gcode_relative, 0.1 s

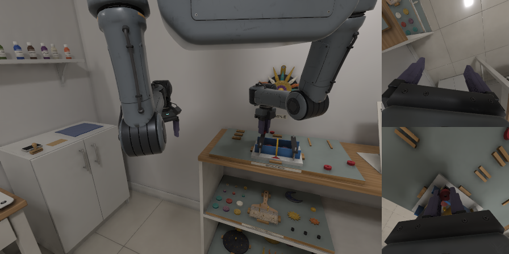R 469 -298 100, 0 0 -100, 34 -94 0, 24. L 359 200 148, 0 0 -100, -50 87 0, 94. Base. Camera -407 141 456, 94 -6 -33, -8 -100 -4

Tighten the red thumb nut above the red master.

T1 G91 G1 X0.0 Y0.0 Z0.0 A0.0 B0.0 C-2.2 S35.2
